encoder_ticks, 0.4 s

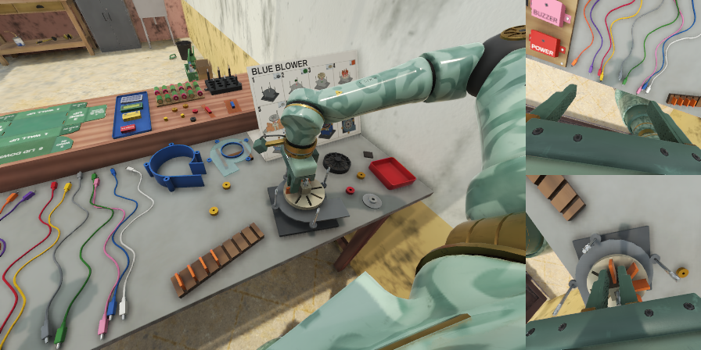R joints 120 61 -125 124 -115 84 -37, 402 -287 114, 0 0 -100, 95 -32 0, 16. L joints 110 64 -80 105 154 -139 96, 448 347 292, 0 0 -100, 0 -100 0, 110. Torso joints 309. Base. Head -31 47. Camera 146 -41 524, 58 -35 -73, -51 -86 0
3414,2746,621,3454,742,3007,1630,16,3295,2779,1140,3241,3795,468,3139,110,309,0,0,2048,1695,2583

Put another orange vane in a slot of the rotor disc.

3429,2662,716,3484,794,3074,1877,16,3294,2779,1141,3240,3794,468,3138,110,309,0,0,2048,1697,2584
